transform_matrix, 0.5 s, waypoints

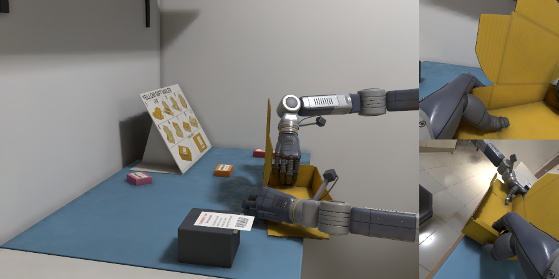R 594 -115 847, 0 -1 -100, -6 100 -1, 4, tips 15 36 123, 19 55 124, 4 56 123, -12 56 122, -27 57 109. L 666 111 844, 31 -81 -50, -90 -9 -42, 36, tips 29 1 124, 22 -51 126, 5 -48 112, -12 -84 122, -27 -85 109. Base. Camera 609 1221 1253, 18 -96 -21, -98 -18 1
right matrix: -0.998 -0.065 0.001 0.594 -0.065 0.998 -0.007 -0.115 -0.001 -0.007 -1.000 0.847; gripper: 0.004; thumb: 0.015 0.036 0.123; index: 0.019 0.055 0.124; middle: 0.004 0.056 0.123; ring: -0.012 0.056 0.122; little: -0.027 0.057 0.109
left matrix: -0.298 -0.904 0.308 0.666 -0.578 -0.085 -0.811 0.111 0.759 -0.420 -0.497 0.844; gripper: 0.036; thumb: 0.029 0.001 0.124; index: 0.022 -0.051 0.126; middle: 0.005 -0.048 0.112; ring: -0.012 -0.084 0.122; little: -0.027 -0.085 0.109
base: 0.000 0.000 0.000

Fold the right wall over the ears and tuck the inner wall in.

right matrix: -0.998 -0.061 0.003 0.597 -0.061 0.998 -0.006 -0.113 -0.002 -0.007 -1.000 0.848; gripper: 0.000; thumb: 0.016 0.065 0.109; index: 0.020 0.041 0.118; middle: 0.004 0.051 0.120; ring: -0.012 0.050 0.120; little: -0.027 0.056 0.109
left matrix: -0.328 -0.888 0.323 0.665 -0.602 -0.067 -0.796 0.108 0.729 -0.455 -0.512 0.831; gripper: 0.017; thumb: 0.015 -0.026 0.124; index: 0.021 -0.048 0.125; middle: 0.004 -0.067 0.125; ring: -0.012 -0.066 0.122; little: -0.028 -0.070 0.109
